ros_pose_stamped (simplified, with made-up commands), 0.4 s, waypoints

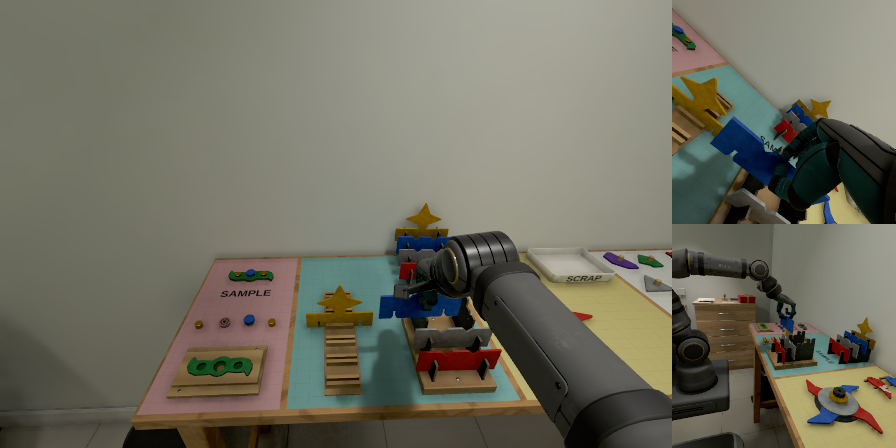R 413 -12 150, 9 1 -100, 99 -10 9, 0, tips 14 32 90, 16 45 92, 5 37 53. Base. Camera 29 155 528, 87 -4 -50, -4 -100 0
pose: {position: {x: 0.4125, y: -0.0116, z: 0.1496}, orientation: {x: 0.742, y: 0.669, z: 0.036, w: 0.028}}
gripper: {position: 0.0000}
thumb: {thumb_x: 0.0145, thumb_y: 0.0324, thumb_z: 0.0902}
index: {index_x: 0.0160, index_y: 0.0448, index_z: 0.0919}
middle: {middle_x: 0.0052, middle_y: 0.0372, middle_z: 0.0531}
base: {forward: 0.0000, left: 0.0000, turn_left: 0.000}

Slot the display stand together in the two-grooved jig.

pose: {position: {x: 0.4368, y: -0.0778, z: 0.1405}, orientation: {x: 0.743, y: 0.668, z: 0.035, w: 0.032}}
thumb: {thumb_x: 0.0174, thumb_y: 0.0483, thumb_z: 0.0800}
index: {index_x: 0.0189, index_y: 0.0300, index_z: 0.0816}
middle: {middle_x: 0.0052, middle_y: 0.0375, middle_z: 0.0529}
base: {forward: -0.0001, left: 0.0000, turn_left: 0.000}
